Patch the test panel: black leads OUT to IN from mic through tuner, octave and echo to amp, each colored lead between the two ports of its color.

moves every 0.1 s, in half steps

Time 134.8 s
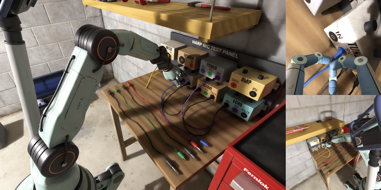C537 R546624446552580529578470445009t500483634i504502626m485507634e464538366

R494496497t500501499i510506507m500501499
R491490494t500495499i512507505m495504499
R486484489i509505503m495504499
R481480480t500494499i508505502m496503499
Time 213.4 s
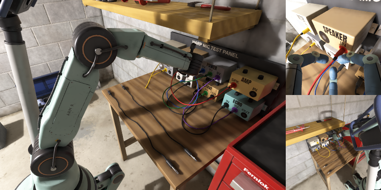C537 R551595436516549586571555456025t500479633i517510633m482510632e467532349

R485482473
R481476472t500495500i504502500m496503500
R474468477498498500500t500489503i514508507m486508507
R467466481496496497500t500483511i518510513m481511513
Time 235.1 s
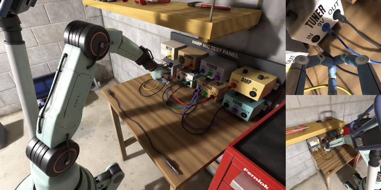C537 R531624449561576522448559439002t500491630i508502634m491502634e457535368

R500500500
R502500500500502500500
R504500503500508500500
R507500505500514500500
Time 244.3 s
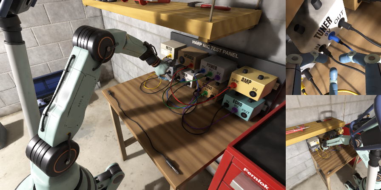C537 R536621453563576515441560446029t500477633i520511633m480512633e459539373

R474474468t500495500i504503500m495502500
R475472461m496502500
R479468453
R483464450t500497500i503502500m497502500
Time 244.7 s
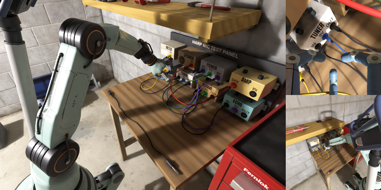C537 R531614444563576515441560446038t500472633i523514633m476514633e455532364

R484458448t500493505i513507511m488507511
R482452448t500486513i514508513m485509514
R478448447t500486513i513507512
R473448448i506504505
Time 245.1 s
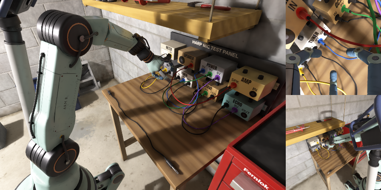C537 R527604433563576515441560446068t500460644i537521645m462522646e449525352

R471454452
R473460458
R481472470t500498500
R488482479t500498500
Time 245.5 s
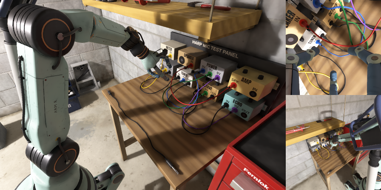C537 R521596423563576515441560446074t500456647i539523647m461523647e443520342

R494492489
hold
hold
hold
R499500496504508503500t500508494i491494489m509494489
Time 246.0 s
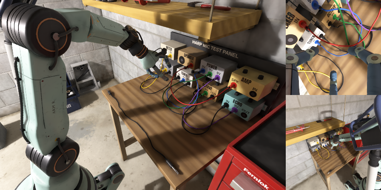C537 R521595422563576515441559445075t500454647i539523647m461523647e442520340

R498502489511518504500t500512489i490494487m510494487
R498504481521530506500t500512487i489494487m510494487
R496508471529542510500t500511491i491495494m509495494
R493510464535554511500i490494498m510494498
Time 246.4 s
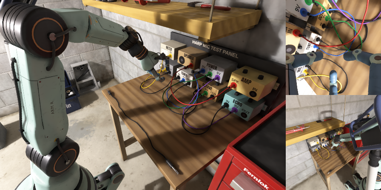C537 R520596418562578513428562469046t500468634i527516633m473516633e441519338

R492512460539562512500i490494499m509495499
R490512455540566512500t500503499i495497499m505497499
R490512455541566510500t500505500i496498500m505498500
R490512455541568510500t500506500i498499500
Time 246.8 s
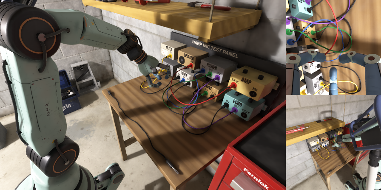C537 R518598408560580508422557525030t500474633i518511632m481511633e438518334

R492514456541568510500t500505500
R492514458539568508500t500504500m501499500
R490512457538568505500t500500499i498499499m502498498
R492512458538568505500t500502498i495497497m505497497
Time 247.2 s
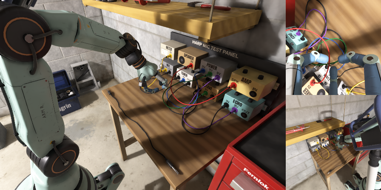C537 R516601398557582502446536576023t500479633i517510632m484510633e435517330

R492510458538568503500t500501499i498499499m502499499
R492512458538568503500t500504499i496498498m504498498
R492512456536570503500t500501502i503501502m497502502
R490512455536572501500
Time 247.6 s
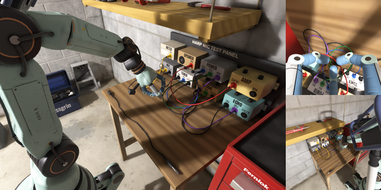C537 R514604389555584497492509599016t500482632i513508631m487508631e432517327

R490514457537570499500t500499501
R492512458535570499500
R492512458535570499500
R492512456535572497500
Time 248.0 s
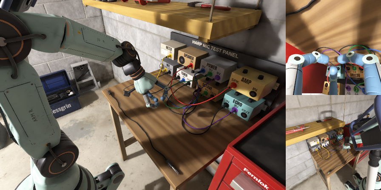C537 R512607379552585492544482588022t500481633i517509633m484510633e429516324

R490512455533572496500
R490512457532570494500
R490514457532572494500
R492512458532572492500
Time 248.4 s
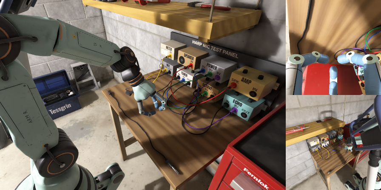C537 R510610369549586486580462546022t500481633i517509633m484510633e426516322

R492512458533572490500
R492512456531572490500
R490512455529572489500
R492512458529572487500
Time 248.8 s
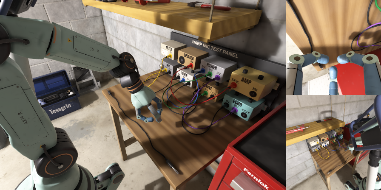C537 R508612359546586480586451488022t500481633i517509633m484510633e422516322

R492514458529572485500
R490514457527572485500
R490512457527572485500
R492512456528572483500
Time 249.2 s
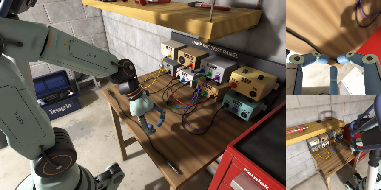C537 R506615350543587475559452435022t500481633i517509633m484510633e419516322

R492512456526572483500
R490512457526572481500
R490512457524572480500
R493510462520564481500
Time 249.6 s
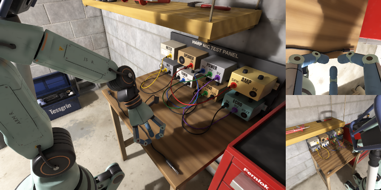C537 R504618340540586470509463407022t500481633i517509633m484510633e416516323

R494510468518554483500
R494508478513538486500
R497504485508524491500
R499502494503512496500
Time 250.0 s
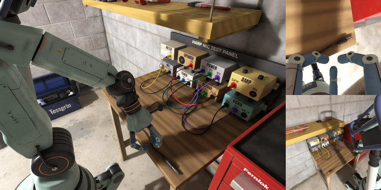C537 R503620334539586466477474406022t500481633i517509633m484510633e415516324

R500500498
hold
hold
R512504492500506500500
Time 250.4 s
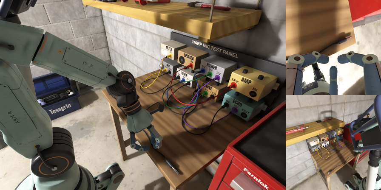C537 R503620334538586466474474407022t500481633i517509633m484510633e415516324

R525510485500512500500
R543518476500518500500
R553526470500522500500
R546532472500520500500
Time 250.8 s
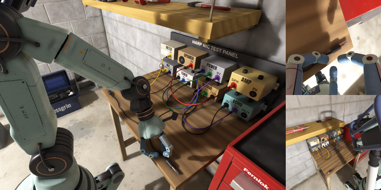C537 R513625328532586461461474411022t500481633i517509633m484510633e426516332

R532532482500512500500
R516528489498506500500
R507524497
R500516500500500498500
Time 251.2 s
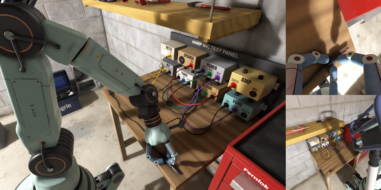C537 R516631326531586459457474413022t500481633i517509633m484510633e435518335

R500508500
R500504500
hold
hold
Rt500505501m504497500
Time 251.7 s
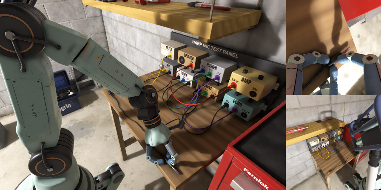C537 R516631326531586459457474413021t500481632i517509633m484510633e436518335

hold
Rt500505500m504497500
Rt500505500m504497500
Rt500504500m504497500
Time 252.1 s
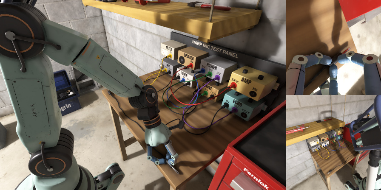C537 R516631326531586459457474413014t500487633i517509632m488507633e436518336

Rt500504500m504497500
Rt500500499m501500499
Rt500503498i495498498m505497497
R500500498t500504497i493497497m506496495
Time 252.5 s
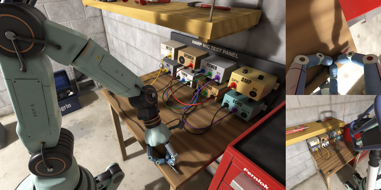C537 R516631326531586459457474413012t500489633i517509632m490506633e436518336

R500498500i494497497
R500490500
R502478500500498500500t500504498m505496496
R507468503502494502500i498499499m506496495
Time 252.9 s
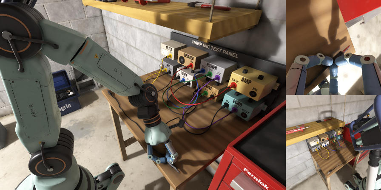C537 R516629326532586459458474413007t500490632i512507630m491506633e434517335

R521460508505486505500t500505497i497498499
R536460513509474506500m507495495
R551466520511462506500
R562472526513454507500
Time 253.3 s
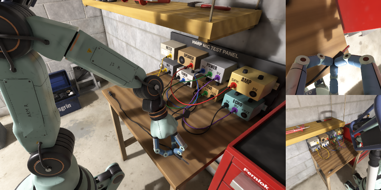C537 R523621330534589470476478405004t500491632i509505629m492506633e431517335

R572476530513446505500
R574480529513444498500
R576482529513442496500t500506496i499500500m507494494
R575482531513442494500i498499500m508493494
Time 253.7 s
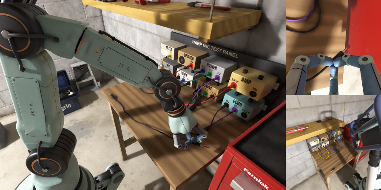C537 R540616337540591495516487402003t500491632i508505628m492507633e438518337

R579484534512442490500t500507496i497499499m509493493
R581484534511440486500
R581486534512440482500t500507495i498499499m510492492
R581490536512444478500t500507495
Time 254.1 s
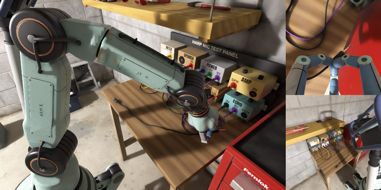C537 R557612345545587521556491417002t500492632i507504628m492507633e450521337

R581496536509450477500
R574508537506460481500
R566522537505474487500
R560532536504486491500
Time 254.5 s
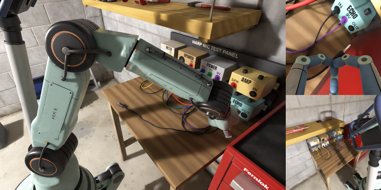C537 R574613353547579539576486436002t500492632i507504628m493507633e466528335

R550540536
R545542533
R537536530
R528528524t500506496i499499500m508493493
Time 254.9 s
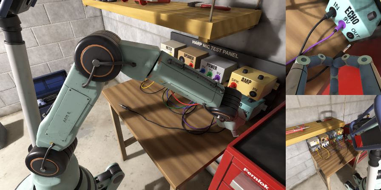C537 R584621360548578541577485438002t500492632i507504628m493507633e476535336

R517518516t500505497i500500501m507493495
R510510510
R503504505m507493494
R500502502t500506496m508493494
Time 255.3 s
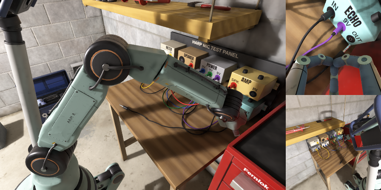C537 R587624363548578541577485438002t500492633i507504629m493507634e479537337

hold
hold
R502500502498496502500
R506500503497494506500
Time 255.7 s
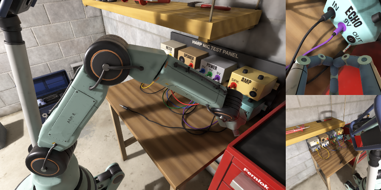C537 R587624363547578541578485439002t500492633i507504629m493507634e479537337

R507500507494494511500
R509498508491494513500
R513498509494496509500
R513500509497498506500
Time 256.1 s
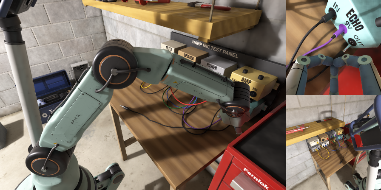C537 R589624365539583539581488443002t500492633i507504629m493507634e483541338

R513500509
R513500509
R515500509
R515498509500500500500
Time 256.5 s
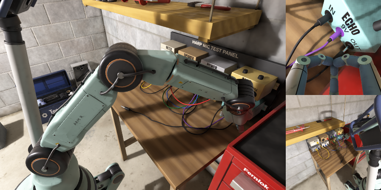C537 R592624367538584538582489443002t500492633i507504629m493507634e486543338

R515500509
R516500511
R518500512t500507496i499499500m508493493
R518500512t500507495i498499499m509492492
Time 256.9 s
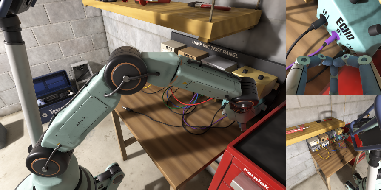C537 R595624369538584538582489443002t500492633i507504629m492507634e488546339

R520500512t500508494i497498498m510492491
R522502514m511492491
R520500514
R516502511
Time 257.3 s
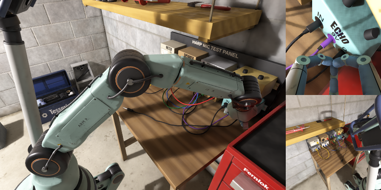C537 R597624370538584538582489443001t500491633i506503628m492506634e490548339

Rm511492491
hold
hold
R507502505
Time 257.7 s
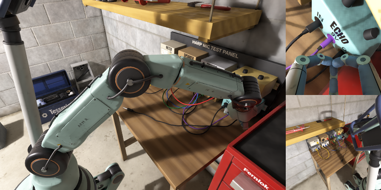C537 R597624370539584539581488443001t500490633i506503628m492506634e490548339

R502502502t500509495
R496502499t500505497i501501501m506495494
R493502497t500496499i506504503m498500497
R493500497t500490500i509506504m492503499
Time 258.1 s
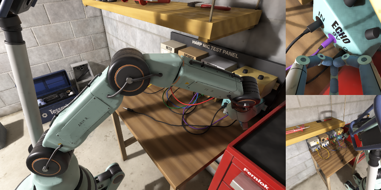C537 R596624370539584538582489443004t500490632i508505629m492507632e489547339

R493500495t500489500i510506504m490503499
R495498495i508505503
R495496495t500495500i506504502m495502501
R489490492t500496500i505503500m496502500
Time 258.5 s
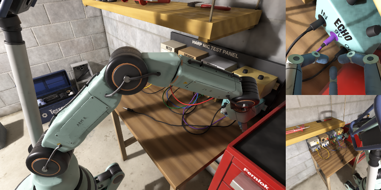C537 R595623369538584538582489443025t500479633i518511633m483510633e488546339

R485484485i503501500m497502500
R476480477
R469478472t500495500i504502500m495503500
R459476468t500495500i504503500m495503500
